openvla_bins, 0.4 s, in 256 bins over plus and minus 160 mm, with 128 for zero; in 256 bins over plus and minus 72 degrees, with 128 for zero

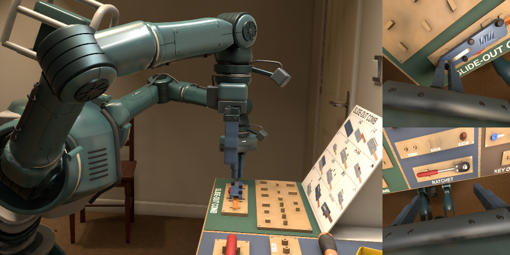R 71 39 821, -2 98 18, -8 17 -98, 110. L 140 142 1391, -2 99 17, -82 8 -56, 9. Base. Camera 432, 2 -98 -18

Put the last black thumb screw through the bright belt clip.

128 128 128 128 128 128 255 128 126 128 128 128 128 0 128 128 128
